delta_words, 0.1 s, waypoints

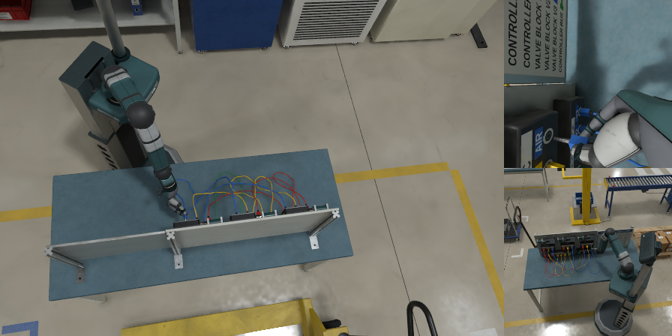R -125 1725 452, 72 29 -63, -41 91 -6, 2, tips 18 35 124, 16 58 126, 7 45 63. Base. Camera 2802, 10 92 37, 99 -11 0

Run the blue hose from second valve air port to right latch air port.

R right 2 down 2 near 10 tipnear 2 cw 2 tipright 3 close 2t501515495i503484493m500500500 B500500500
